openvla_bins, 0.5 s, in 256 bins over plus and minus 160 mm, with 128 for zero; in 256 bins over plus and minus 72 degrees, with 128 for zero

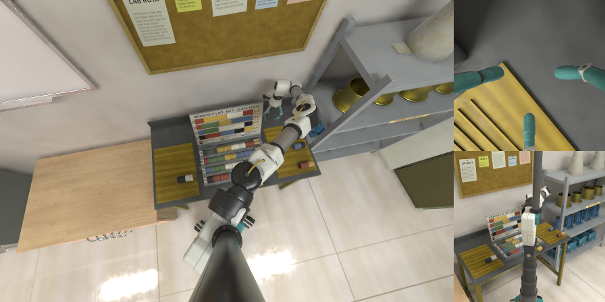R 316 -255 1264, -2 44 90, 83 -50 26, 69, tips 0 -41 200, 35 20 199, -35 20 199. Base. Head -57 68. Camera 1181, 0 -37 -93

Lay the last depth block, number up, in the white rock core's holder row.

34 132 135 118 141 143 100 128 128 128 128 128 128 128 128 128 128 128 128 128 128
